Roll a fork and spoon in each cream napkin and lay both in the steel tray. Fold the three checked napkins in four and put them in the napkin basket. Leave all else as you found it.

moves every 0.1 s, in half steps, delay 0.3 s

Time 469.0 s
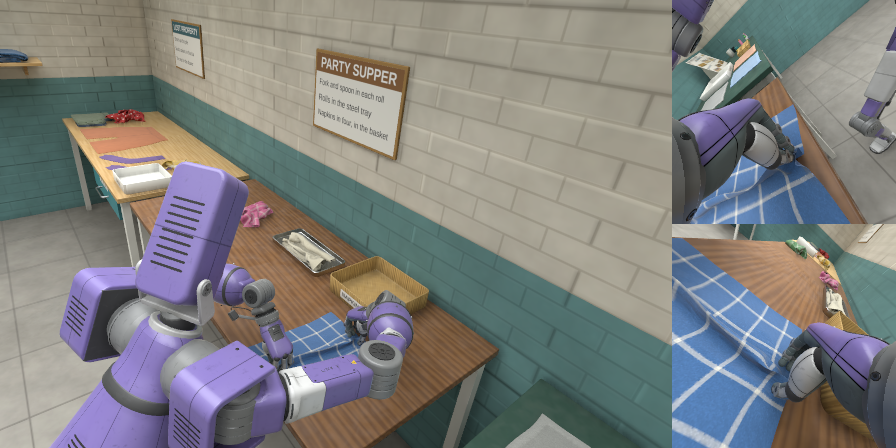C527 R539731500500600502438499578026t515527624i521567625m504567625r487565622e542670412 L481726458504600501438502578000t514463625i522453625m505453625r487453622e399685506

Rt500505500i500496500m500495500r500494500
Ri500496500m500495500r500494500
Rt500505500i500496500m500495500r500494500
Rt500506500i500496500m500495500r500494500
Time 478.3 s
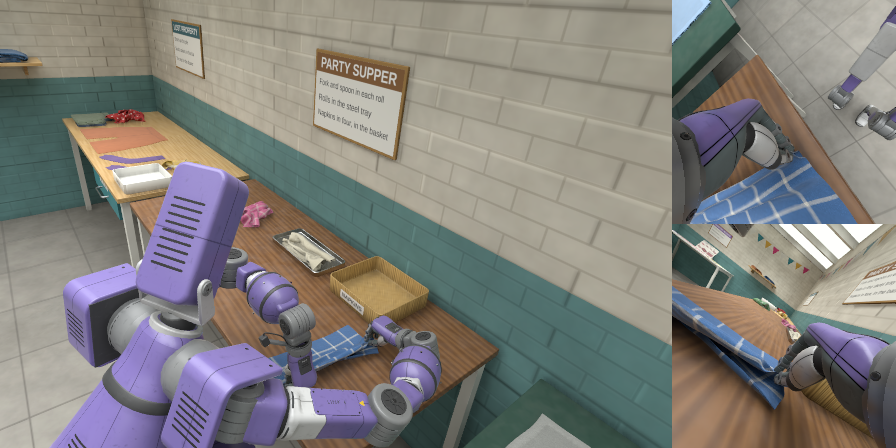C527 R550726491470586542446449567000t516539625i522552626m504549626r487547622e546685394 L494725443470586542447448567000t514462624i522452625m505452626r487453622e446669493

R509508489502500501500 L510508488
hold
R501502498 L501502498
hold
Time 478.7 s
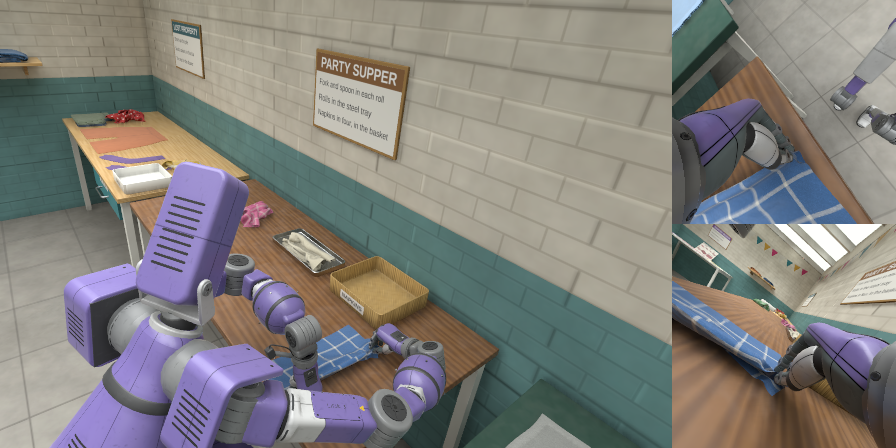C527 R553728487469585542447447567000t516540625i522552626m504549626r487547622e546686393 L497728439470585544447447566000t514462624i522452625m505452626r487453622e450670488

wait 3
R495494506 L495492506
R487484513500500497500 L489482514497500500500
R481474520498502496500 L481472523496500499500
R480468525499502494500 L476464529496498499500
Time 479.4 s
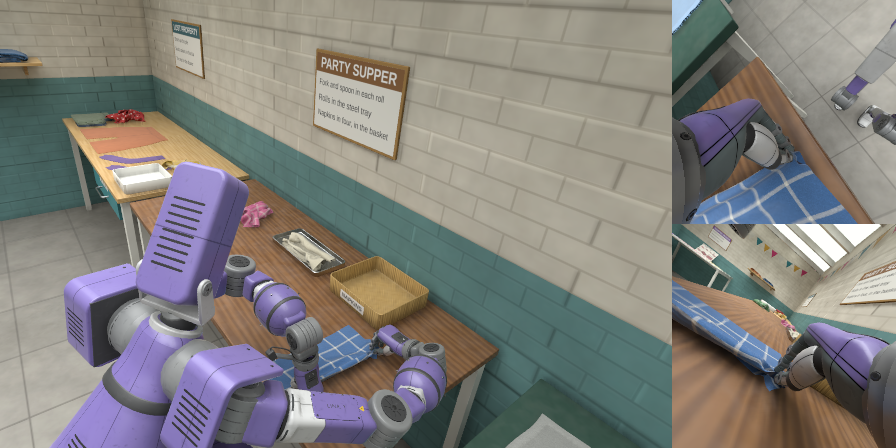C527 R553728487469585542447447566000t516540625i522552626m504549626r487547622e546686393 L497728439470585544447447566000t514462624i522452625m505452626r487453622e450670489

R476464529499502494500 L472456534494498501500
R472460531499502494500e507476504 L471454536494498501500
R471458533499504494500e508472506 L470454537494498501500
R473456533499504494500 L470454537494498501500
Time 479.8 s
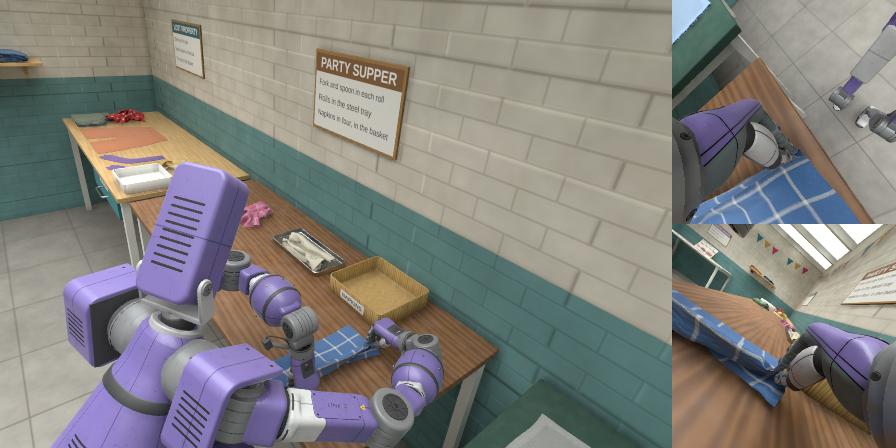C527 R550723491472586542446449567000t516540625i522552626m504549626r487547622e546684393 L493722444470586541446449567000t514462624i522452625m505452626r487453622e443667495

R473456533499502494500 L471454536493498499500
R471456533499502492500 L470454537493498499500
R472454534499502492500 L470452540494498501500e451474525
R471454536499502492500 L468452539494498501500
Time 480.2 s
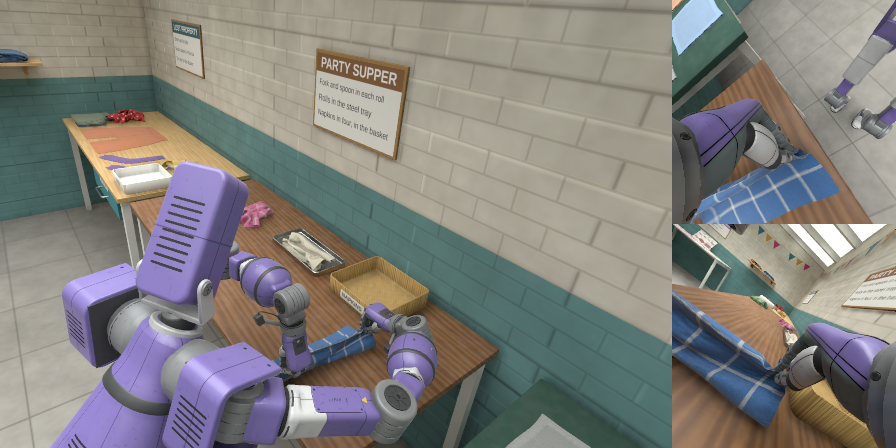C527 R544714498476588542445452569000t516540625i522552626m504549626r487547622e548678395 L487712451470588537445453569000t514462624i522452625m505452626r487453622e434664501

R471458536498502493500 L470456537494498501500
R470460537499504494500 L470460540494498501500
R467462540499502494500 L467462543494498501500
R466466542502502494500e492470532 L466466542
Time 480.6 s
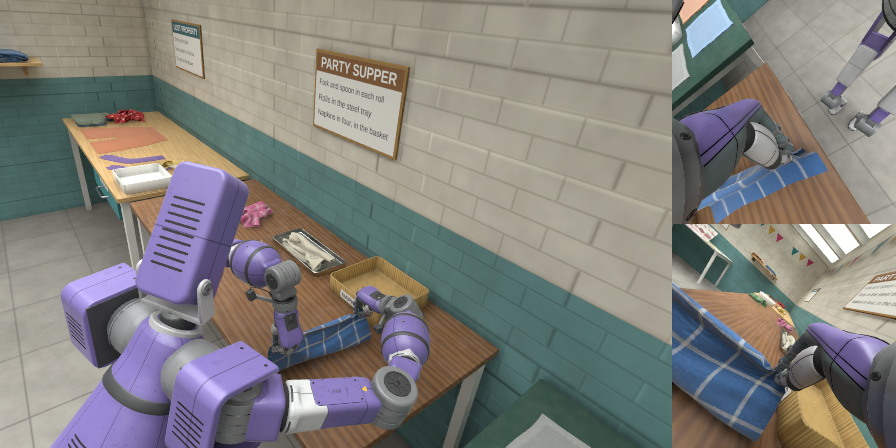C527 R538705505482589542444456570000t516540625i522552626m504549626r487547622e547672400 L480703459470590532444456570000t514462624i522452625m505452626r487453622e423659506

R468474539501502496500 L468472539497500500500
R472476534501502496500 L471476536
R478484526 L479482529499498502500
R484488520 L484488520499498502500
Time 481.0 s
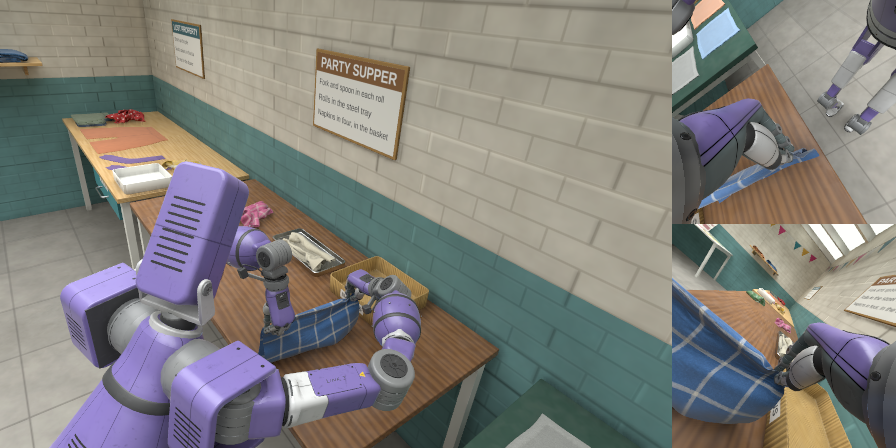C527 R531698514486590542443458571000t516540625i522552626m504549626r487547622e546667406 L473695467470591529443459571000t514462624i522452625m505452626r487453622e413657508

R492496509 L492494509499500502500
R497498503501500498500
R502500501
hold
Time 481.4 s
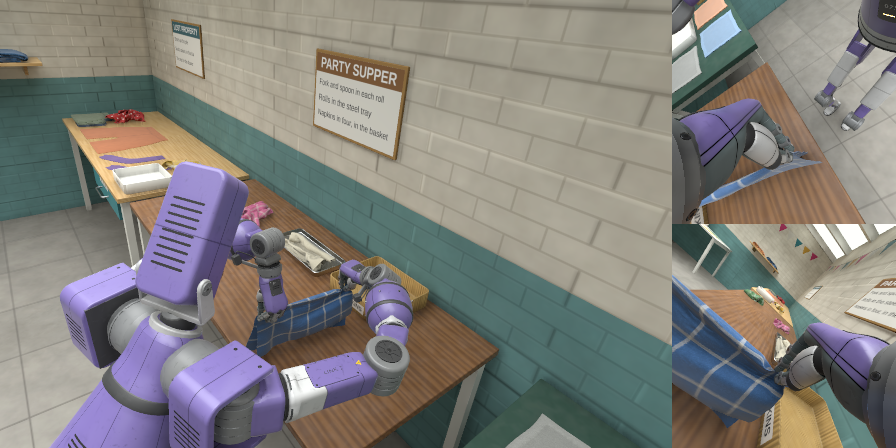C527 R527694519488590542443459571000t516540625i522552626m504549626r487547622e544665410 L469692473470591527443460572000t514462624i522452625m505452626r487453622e408657509

hold
hold
hold
hold
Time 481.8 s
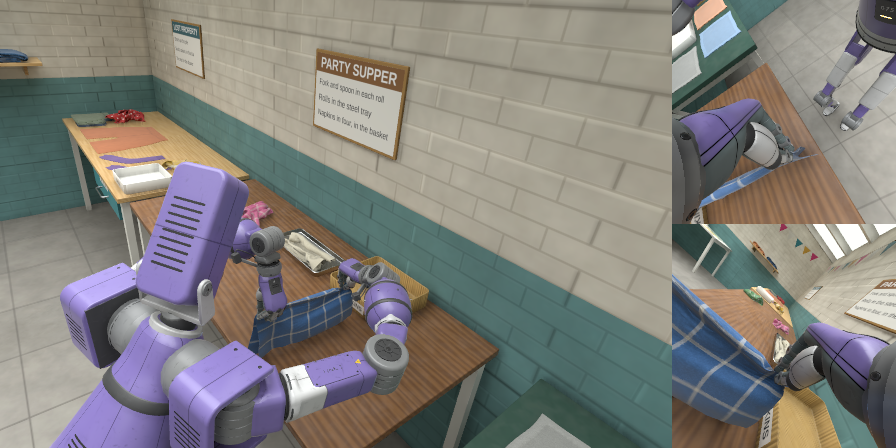C527 R527694519489590542443459571000t516540625i522552626m504549626r487547622e544665410 L469691473469591527443459572000t514462624i522452625m505452626r487453622e409656509

hold
hold
hold
hold
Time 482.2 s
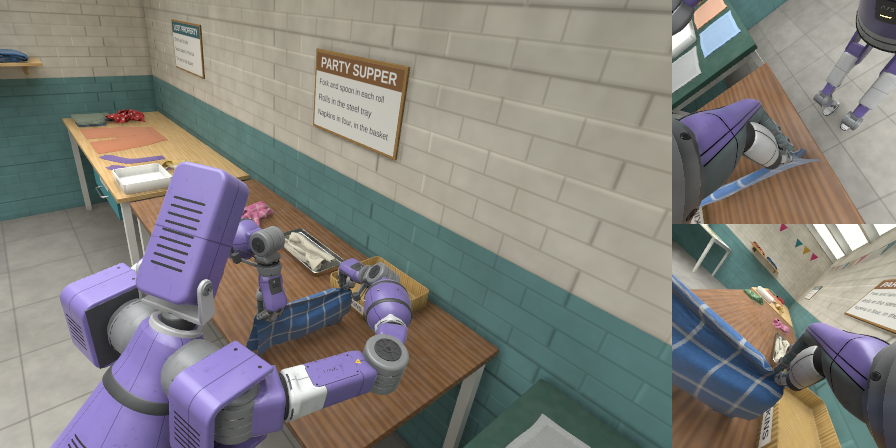C527 R527694519489590542443459571000t516540625i522552626m504549626r487547622e544665410 L469691473469591527443459572000t514462624i522452625m505452626r487453622e409656509

R524514471502502501500 L523516472502500501500
R548530441502502504500 L547532443503498503500e564502488
R561544426502500504500 L559542427
R558548429503500503500e519530433 L558544429503500503500
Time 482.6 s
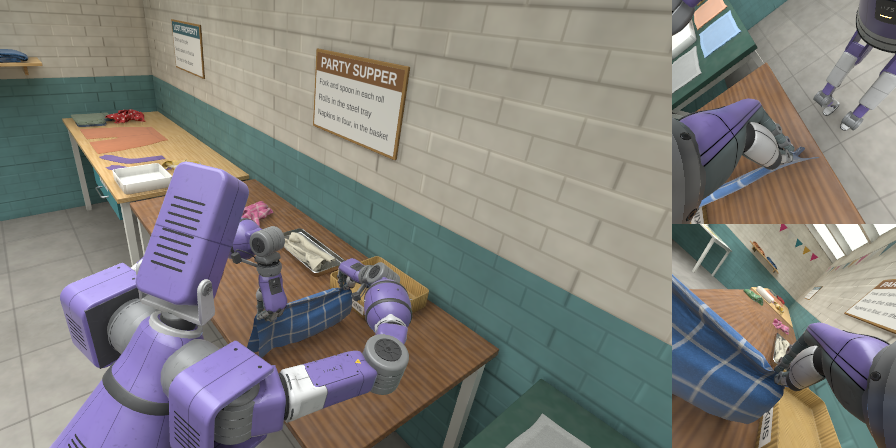C527 R527694519489590542443459571000t516540625i522552626m504549626r487547622e545666408 L469692473469591527443459572000t514462624i522452625m505452626r487453622e411657509

R553552435503500503500e514528439 L553552432504500501500
R549554440503498505500 L550558435506500502500
R547560443504498508500 L548564438506500502500
R544562446504498508500 L548566441507502501500
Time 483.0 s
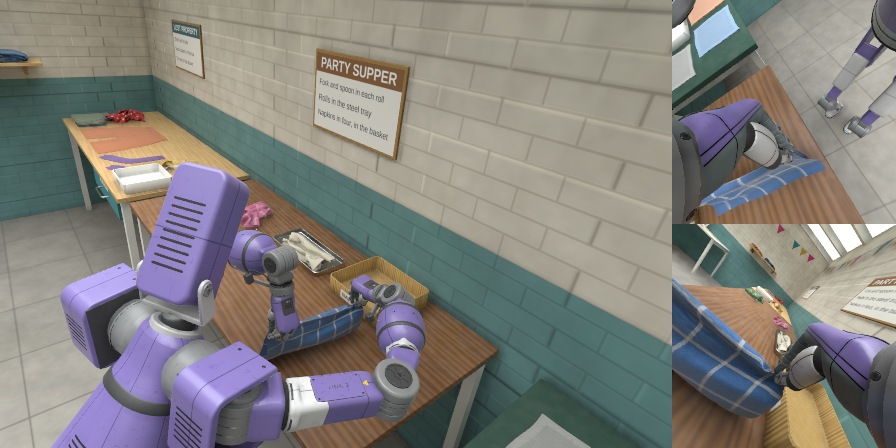C527 R539703504487589544444457571000t516540625i522552626m504549626r487547622e549672394 L481700458467590530444456571000t514462624i522452625m505452626r487453622e428659504

R542564449502496510500 L546570444507502501500
R541564453501496511500 L544574446507502501500
R541564456500494513500 L544574446510504500500
R537558458500494513500 L540568448511504499500
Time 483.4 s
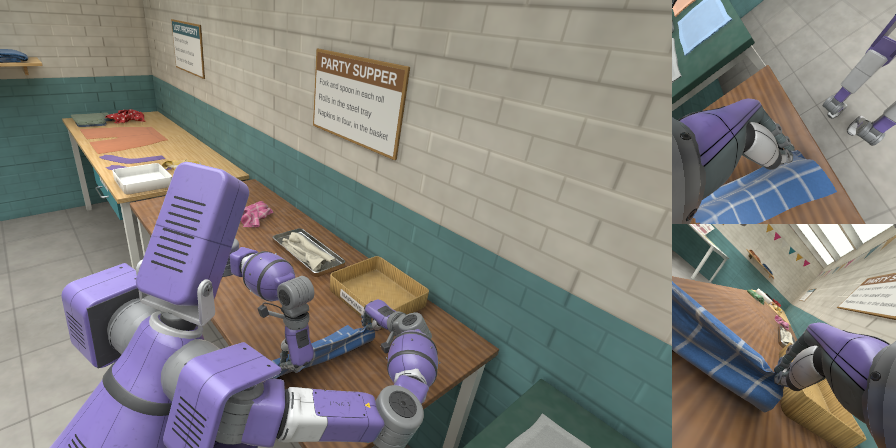C527 R548716493482587546446452569000t516540625i522552626m504549626r487547622e549681386 L491713446466587534445452569000t514462624i522452625m505452626r487453622e443665495

R523536472 L526546465
R508512491 L510518488503502497500
L500502500
hold
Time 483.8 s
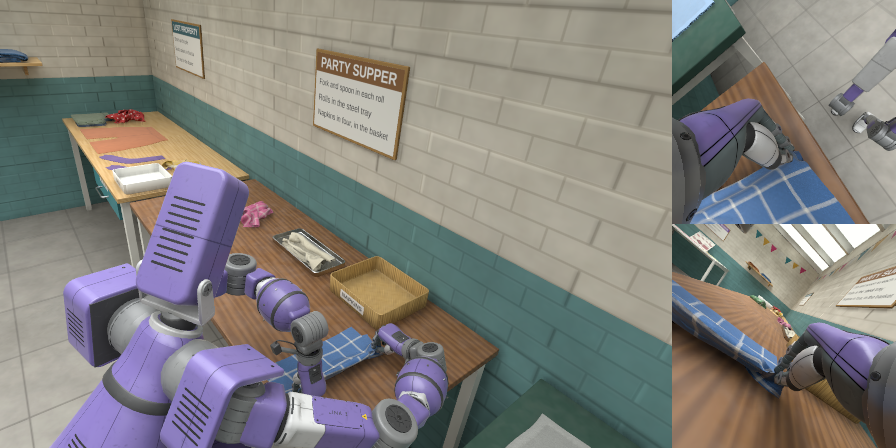C527 R556728483473584546448447567000t516540625i522552626m504549626r487547622e547687386 L500728435466585541447447566000t514462624i522452625m505452626r487453622e453670485

hold
hold
hold
Lt504478491i498511495m500507496
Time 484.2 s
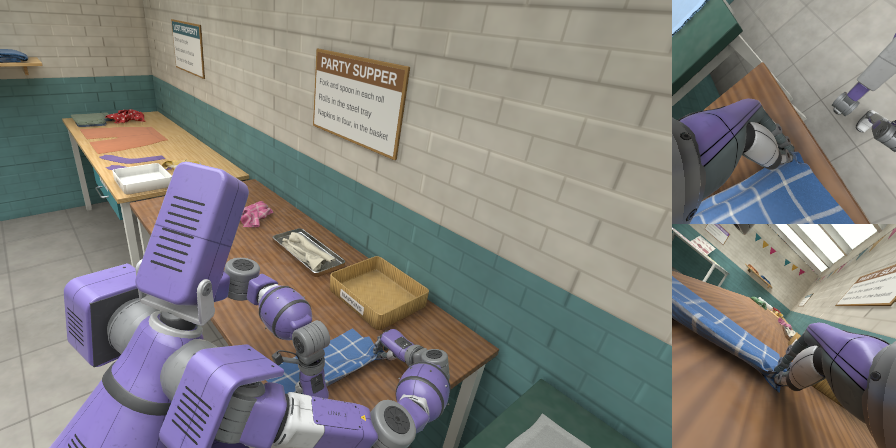C527 R556728483473584546448447567000t516540625i522553626m504549626r487547622e547687387 L500728435467585541447447566000t514462624i522452625m505452626r487453622e453671485

L501500498t503487495i499502498m499499498r500494500
Lt501503499i499489501m500488500r499482502
L501500498t501512500i499487500m500485500r499482500
L501500498t501515501i499483501m501486500r501488500
Lt500510501i499488500m500491500r501494499
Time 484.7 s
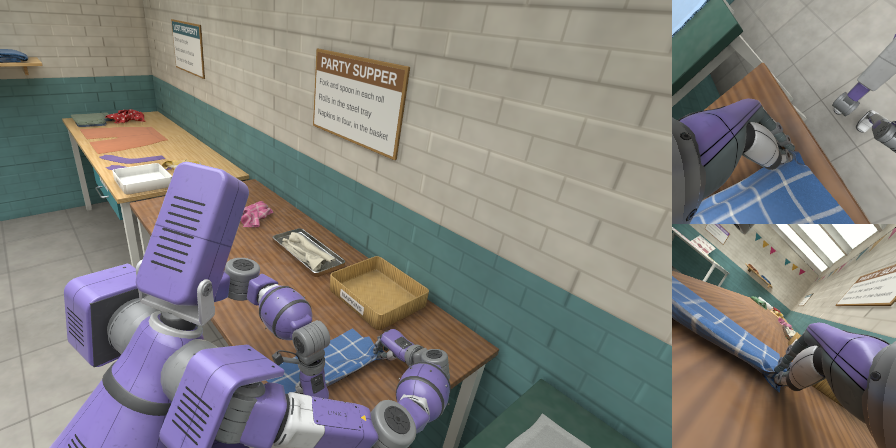C527 R556728483473585546448447567000t516540625i522552626m504549626r487547622e547687387 L500728435467585541447447566000t514461623i522448625m504447625r487445623e454671485

L501500498t500503500i500494500
L501500498i500499500
hold
hold
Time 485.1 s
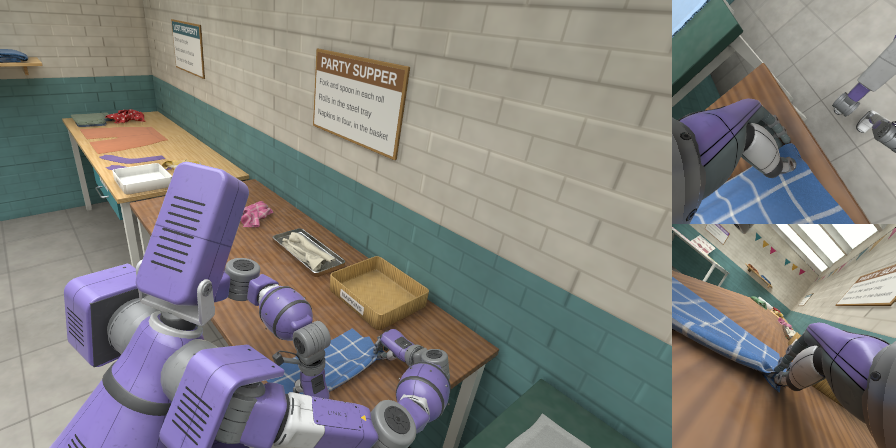C527 R556728483473585546448447567000t516540625i522553626m504549626r487547622e547687387 L500728435467585541447447566026t515474624i521432625m504433625r487432622e454671485

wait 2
L510496488497498500500
L520490475493498496500
L522482474489498491500
L519474480486494486500
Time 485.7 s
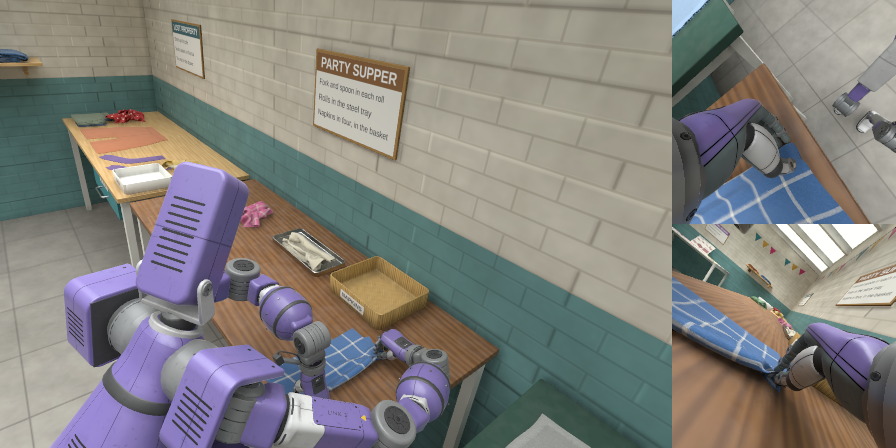C527 R556728483473585546448447567000t516540625i522553626m504549626r487547622e547687387 L501728434467585541447448567026t515474624i521433626m504433625r487432622e454671484

L516462490480488481500
L514454499476484478500e471492533
L508458509480480481500
L506464518484476482500
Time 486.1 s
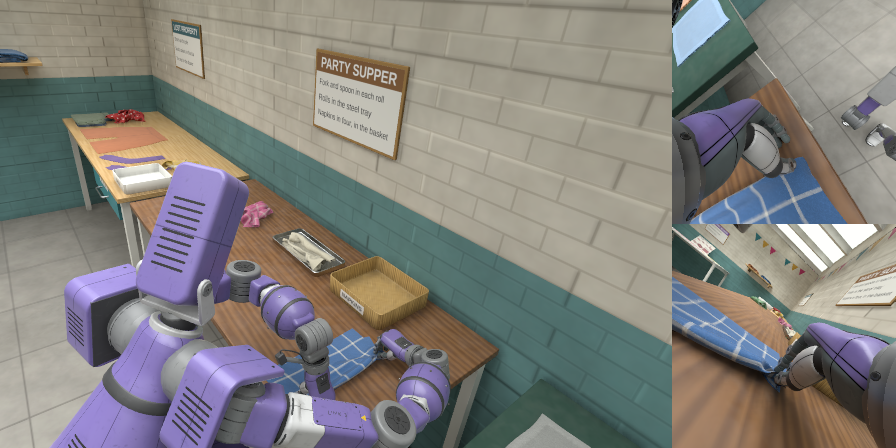C527 R556728483473585546448447567000t516540625i522553626m504549626r487547622e547687387 L506723429474592530439460569026t515474624i521433626m504433625r487432622e453671485

L504472529488472483500
L504474542490468484500
L501478555490468484500
L501478565490468484500
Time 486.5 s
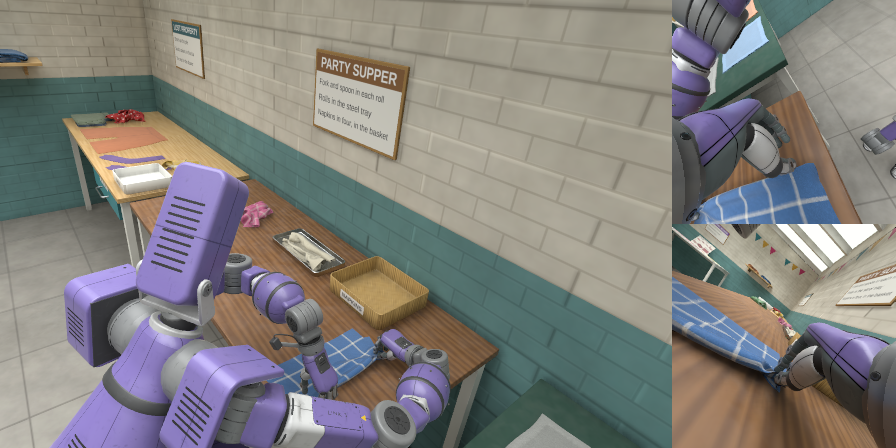C527 R556728483473585546448447567000t516540625i522553626m504549626r487547622e547687387 L508715432483598515424478561026t515474624i521433626m504433625r487432622e446670492

L501482568493468484500
L504486571493468484500
L506492569491468485500
L508494569491468485500e447510521
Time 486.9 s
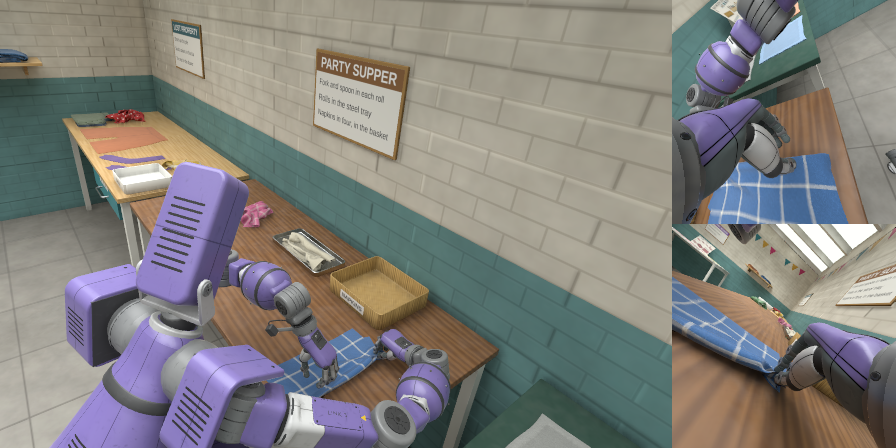C527 R556728483473585546448447567000t516540625i522553626m504549626r487547622e547687387 L508711444493600505410491542026t515474624i521433626m504433625r487432622e434672500

L511498566494468485500e457508514
L516498562499468486500
L519500562501468486500
L522502562501468486500
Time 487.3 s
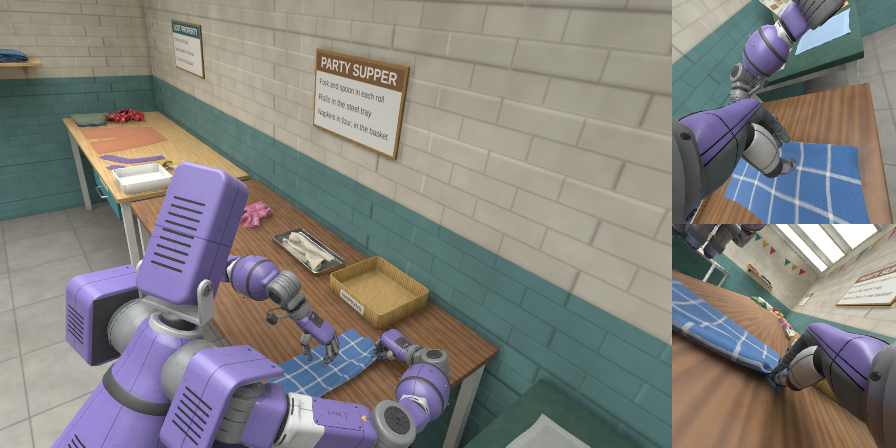C527 R556728483473585546448447567000t516540625i522553626m504549626r487547622e547687387 L510709458504600499402504521026t515474624i521433626m504433625r487432622e423674504

L525502564501468486500
L528502564500468487500
L531504567500468487500
L534504569503468487500e503510497
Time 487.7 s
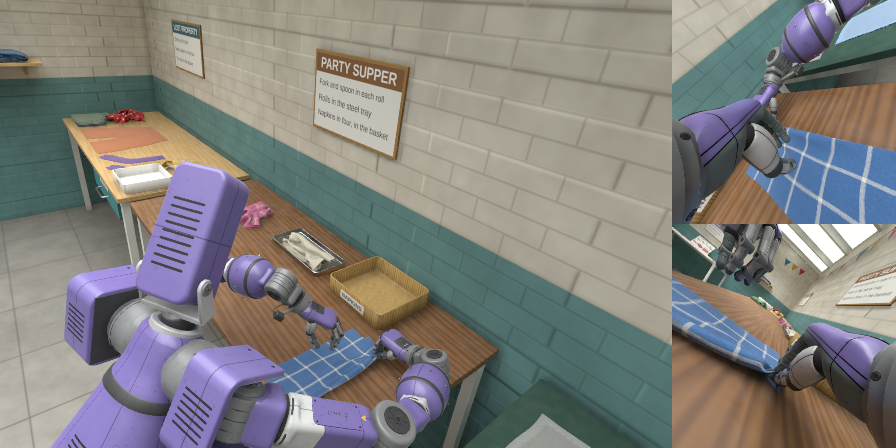C527 R556728483473585546448447567000t516540625i522553626m504549626r487547622e547687387 L515709471514599501401514497026t515474624i521433626m504433625r487432622e419677505

L532504562503472487500
L529504552502476488500
L524504540502480491500
L516502528502486494500
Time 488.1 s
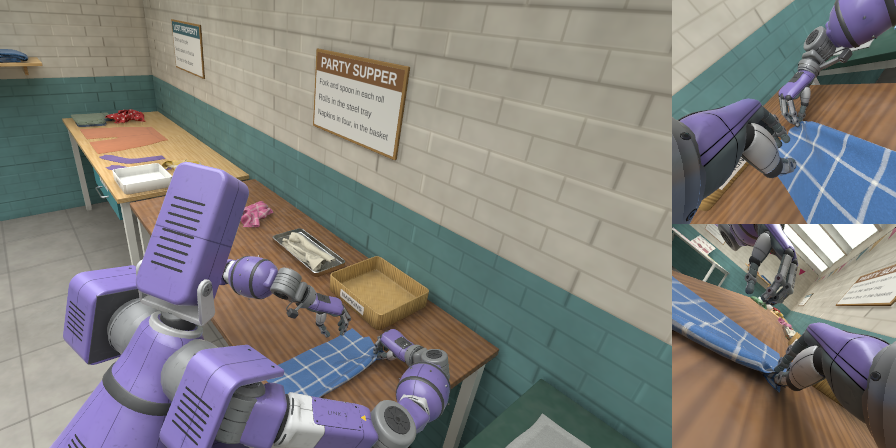C527 R556728483473585546448447567000t516540625i522553626m504549626r487547622e547687387 L522710485522597506406523476026t515474624i521433626m504433625r487432622e419680504

L509502515
hold
L500500500500500500500
hold
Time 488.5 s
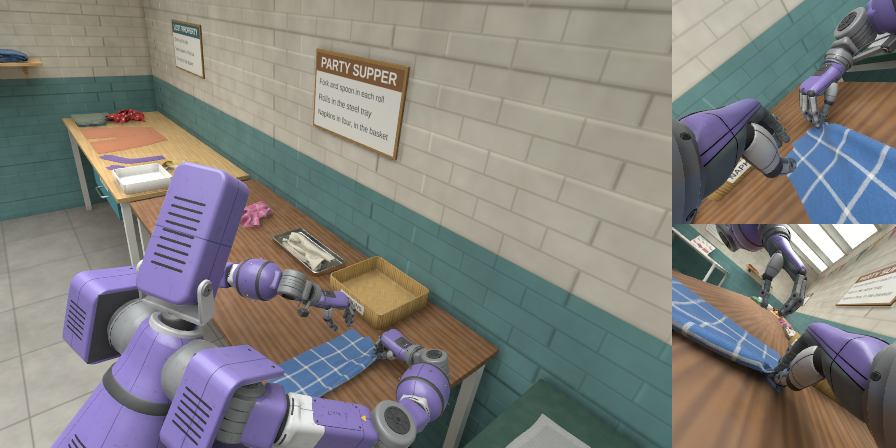C527 R556728483473585546448447567000t516540625i522553626m504549626r487547622e547687387 L526710492526596509410527466026t515474624i521433626m504433625r487432622e421682503

hold
Lt515496501i501487501m500495502r500499500
Lt539476492i502461497m500474505r499488502
Lt549456477i504439482m500442496r497459499
Lt534443461i504444473m500432481r497444489
Lt501443456i503469480m501445472r497442473
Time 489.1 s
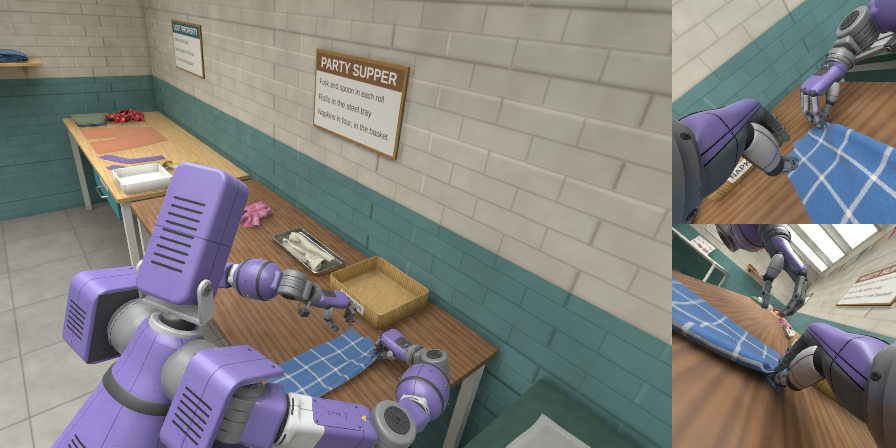C527 R556728483473585546448447567000t516540625i522553626m504549626r487547622e547687387 L526710492526596509410527466033t534467624i522415627m504423629r487428623e421682503

Li501489490r498464477
Lt490487490i501494494m500494495r499490492
Lt500502503i497506506m500507507r500502502
Lt499515511i491536524m499548522r501522515
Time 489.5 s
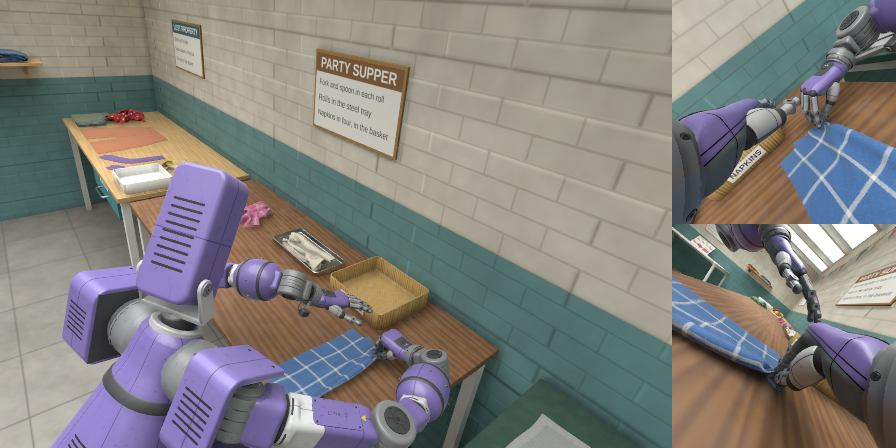C527 R556728483473585546448447567000t516540625i522553626m504549626r487547622e547687387 L526710492526596509410527466029t563399575i526361602m504349605r483360602e421682503

Lt489527514i491569528m500591502r504571512
Lt476538508i496579514m502589467r506593477
Lt467543495i499551501m503552453r506569450
Lt477530493r503525455
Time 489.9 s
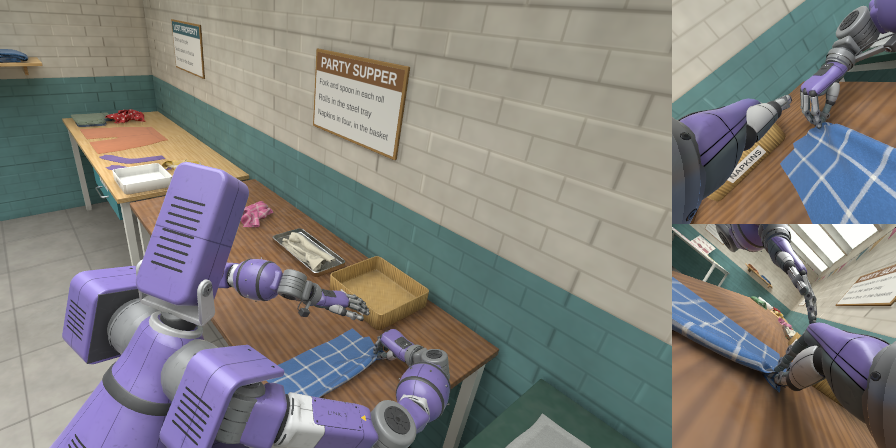C527 R556728483473585546448447567000t516540625i522553626m504549626r487547622e547687387 L526710492526596509410527466000t555412586i518396625m503404625r484392619e421682503

Lt486517494i500506499
Li500505499m500501494r500500494
L503500503t497503498
L512502507500498500500
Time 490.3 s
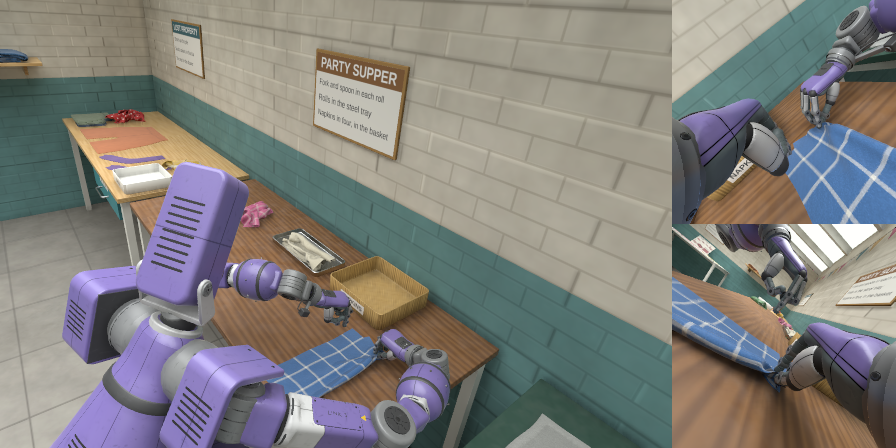C527 R556728483473585546448447567000t516540625i522553626m504549626r487547622e547687387 L526710492526596509410527466000t524453582i517447626m506456579r490460568e421682503

L525502513501496498500
L538506520501494496500i500501500
L545510527501492496500
L550518528503492497500e537502484
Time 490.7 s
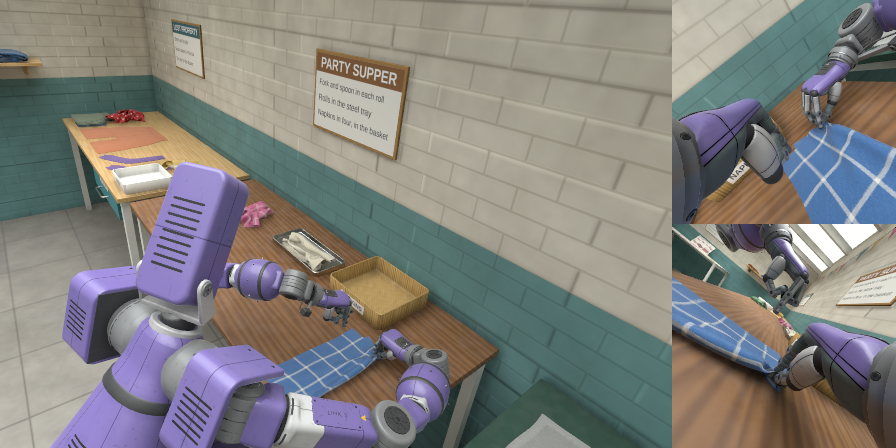C527 R556728483473585546448447567000t516540625i522553626m504549626r487547622e547687387 L529711493526596509410527465000t521456580i517451625m506456575r490460566e423682502

L548524526504492495500e536504481
L542528524504490495500e532510480
L536532519502490494500
L531534515502492494500
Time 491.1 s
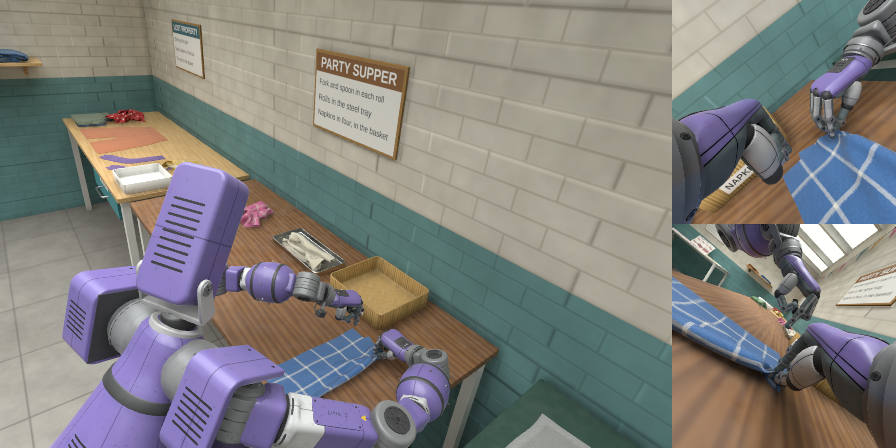C527 R556728483473585546448447567000t516540625i522553626m504549626r487547622e547687387 L539714499528595512413530461000t521456580i517452625m506456575r490460566e430683499

L525536513503492497500
L518540510
L513538506501498498500
L507534504
